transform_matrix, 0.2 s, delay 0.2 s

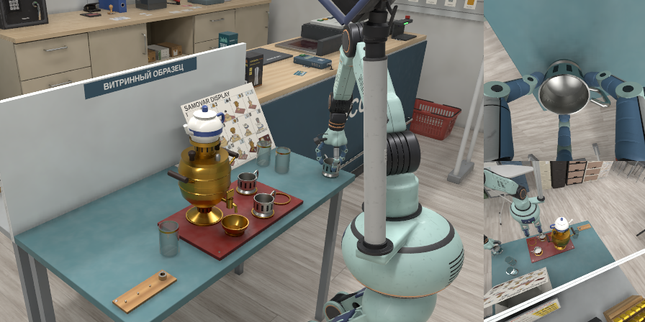R 318 -333 35, 0 0 -100, 66 -75 0, 60, tips 0 -39 146, 33 19 146, -32 19 146. Base. Camera -483 1225 879, 56 -70 -44, -77 -64 3
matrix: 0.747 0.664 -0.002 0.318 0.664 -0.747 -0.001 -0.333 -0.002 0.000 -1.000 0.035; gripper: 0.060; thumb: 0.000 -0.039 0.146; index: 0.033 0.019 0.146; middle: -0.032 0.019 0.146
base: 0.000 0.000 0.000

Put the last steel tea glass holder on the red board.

matrix: 0.747 0.664 -0.001 0.318 0.664 -0.748 -0.001 -0.332 -0.002 0.000 -1.000 0.059; gripper: 0.045; thumb: 0.000 -0.024 0.142; index: 0.013 0.007 0.139; middle: -0.013 0.007 0.139
